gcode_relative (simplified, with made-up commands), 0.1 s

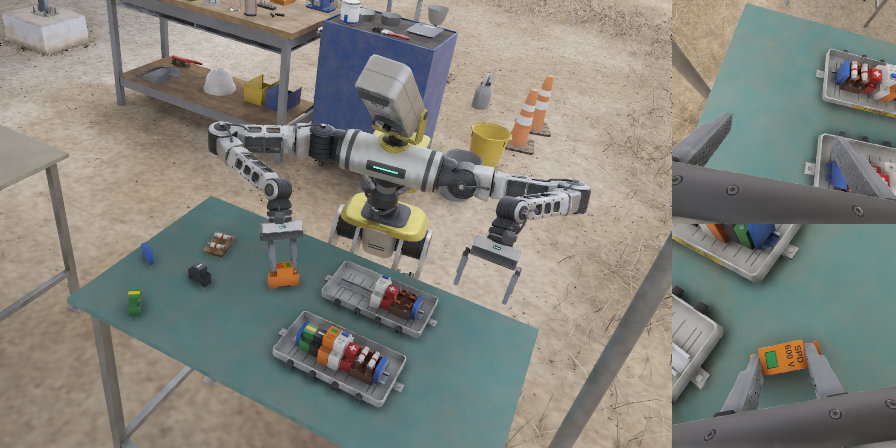R 426 -172 62, 46 34 -82, 59 -81 0, 44. L 431 338 186, 64 -9 -77, -14 -99 0, 110. Base. Camera 1557 237 1067, -79 -20 -58, -32 94 12

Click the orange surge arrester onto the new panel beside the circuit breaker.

T1 G91 G1 X0.1 Y0.0 Z10.0 A-0.1 B-0.1 C0.5 S34.2
